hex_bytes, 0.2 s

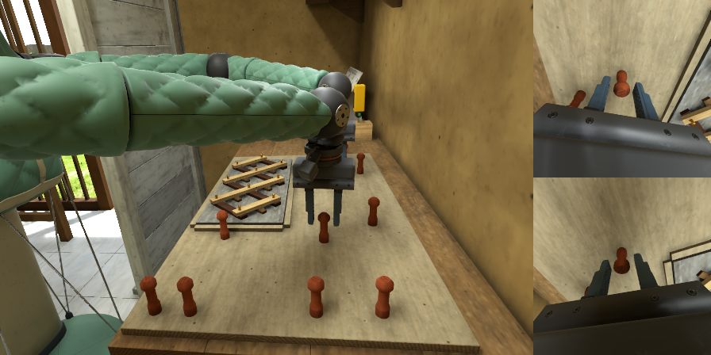R 91 319 556, 0 100 0, -97 0 24, 38. L 171 320 863, 0 100 0, -97 0 24, 38. Camera 387, -3 37 93, 100 7 0

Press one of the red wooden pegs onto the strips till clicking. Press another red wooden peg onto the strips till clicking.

8037FA7FD80B808800FF07FE800803800800800FFF
